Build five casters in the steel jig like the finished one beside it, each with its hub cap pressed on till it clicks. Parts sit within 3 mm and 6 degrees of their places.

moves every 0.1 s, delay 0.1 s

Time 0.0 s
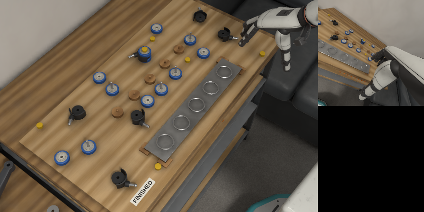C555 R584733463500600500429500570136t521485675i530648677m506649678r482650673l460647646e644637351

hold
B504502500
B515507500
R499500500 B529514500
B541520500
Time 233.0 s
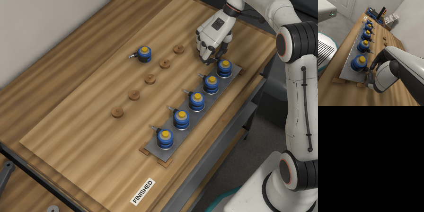C555 R554789507500600500421500438001t524549655i525582657m509561605r486557594l470555585e593692435

Rt500504500i501494500
Rt500500499i500497499
Rt500501498i500498497m500501499r500500499l501500499
Rt501504497i501496496m500500496r500500496l501501496
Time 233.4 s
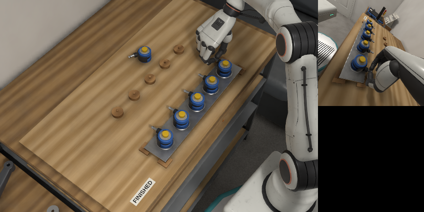C555 R554789507500600500421500438000t524550655i526578658m509561605r486557594l470555585e593692435

Rt501506498i501495497m500500495
Rm500500495r500500496l501501496
Ri501495498m500500495r500500496l501501496
Rt501506498m500500496r500500496
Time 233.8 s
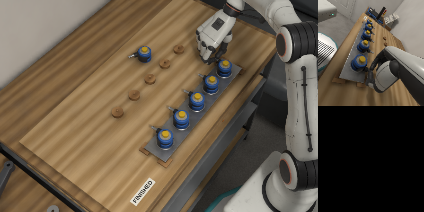C555 R554789507500600500421500438000t525552654i526577656m509562599r486557589l470556580e593692435

Rm500500496r500501496l500501497
Rm500500496r500501496l500500497
Ri501494498m500500496r500501496l500501497
Rm500500496r500501496l500501497
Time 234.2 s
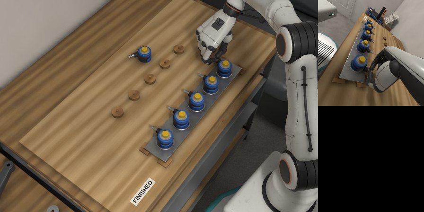C555 R554789507500600500421500438000t525552654i527577656m509562594r486558584l470557576e593692435

hold
Rm500502498r499502498l500501498
R500499499
R499499498
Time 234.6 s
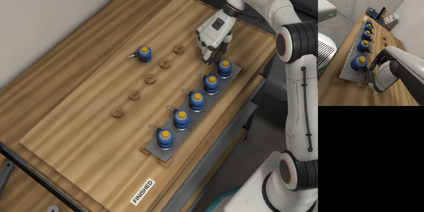C555 R554789507500600500421500438000t525552655i527577657m509564590r486560580l469559573e593692435

R498499497m500501499r500502499
R498499497
hold
Rt501505498i500496498
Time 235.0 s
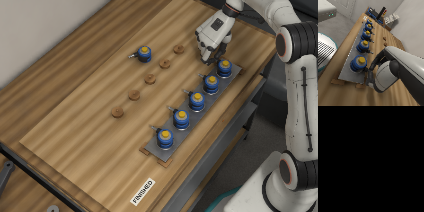C555 R553789506500600500421500438000t524552655i527577657m509565589r486561580l469559572e593691435

Rt500502499i500499499
Rt500499500i500501500r500499500
Rt500499500i500501500
Rt500498500i500502500
Rt501498500i500502500
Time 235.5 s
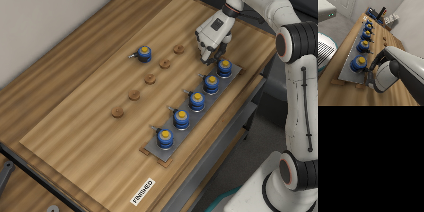C555 R553789506500600500421500438000t524550655i526579657m509565589r486560580l469559572e593691435

Rt501494500i500507500m500499503r500500502l500499502
Rt500490500i498512499m500498509r500499502
Rt499493500m500497511r500498508l501497507
Rt500498500m500499510r500498505l501498505
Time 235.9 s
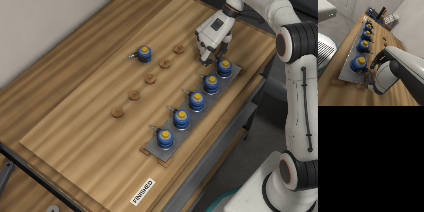C555 R553789506500600500421500438014t524541655i525591656m509561599r486558586l469556578e593691435

Rm500500507
Rm500500503r500500503l500500502
Rm500500502l500500502
Rm500500502r500500503l501500502
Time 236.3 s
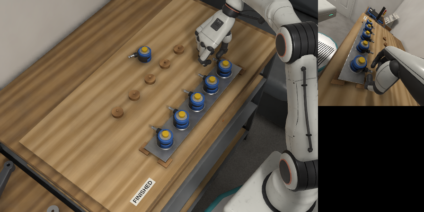C555 R553789506500600500421500438013t524542655i524592656m509561604r486558589l469556580e593691435

Rr499500503l501500502
Rr499500503l500500502
Rl500500503
Rr500499502
Rl501499501
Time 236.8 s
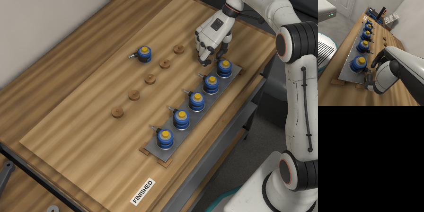C555 R553789506500600500421500438013t525542655i524592656m509561605r486557593l469556584e593691435

R501498499t500502500i500498500
R501494499t500505500i501495500
R502488499500503500500
R505481499500509500500i501495500
R509475498500515500500t500495500i499504500
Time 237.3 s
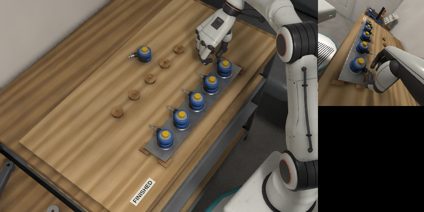C555 R554786506500600499419500441006t525547655i525587656m509561605r486557594l470555584e594689432

R513469498501520501500t499488500i498511500
R515467498501524500500t499487501i498512500
R516464498500527500500t499492500
R517463498500528500500
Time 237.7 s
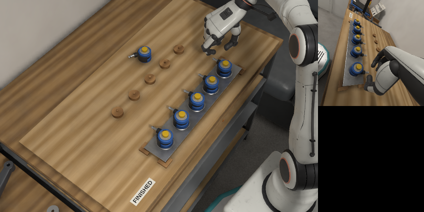C555 R560770506500600499403500476025t524534655i524599656m509562605r486557594l470555584e600680419

R517464498501528500500i500501500
R516466498501527500500
R515467498500524500500
R513472498500521500500
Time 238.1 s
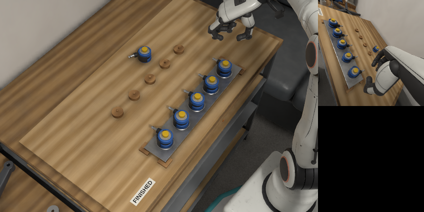C555 R567757505500600500401500513026t523533655i523600656m509562605r486557594l470555584e603673403

R510477498501517500500
R507482498501513500500
R505487499501509499500
R504493499500505499500
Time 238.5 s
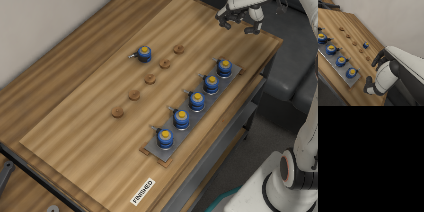C555 R571747505500600500408500538026t523533655i523600656m509562605r486557594l470555584e604670395

hold
hold
hold
hold
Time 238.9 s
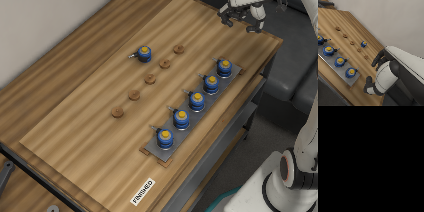C555 R571747505500600500408500540026t523533655i523600656m509562605r486557594l470555584e604670394

hold
hold
hold
hold
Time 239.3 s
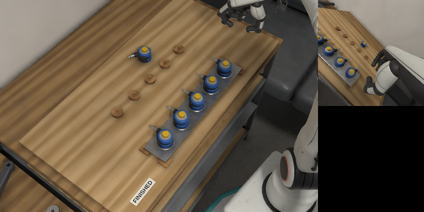C555 R571747505500600500408500540026t523533655i523600656m509562605r486557594l470555584e604670394

hold
hold
hold
hold
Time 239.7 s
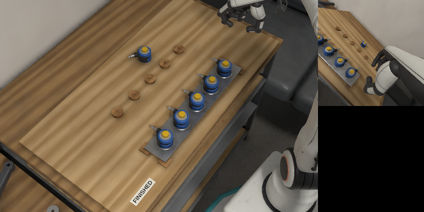C555 R571747505500600500408500540026t523533655i523600656m509562605r486557594l470555584e604670394

done
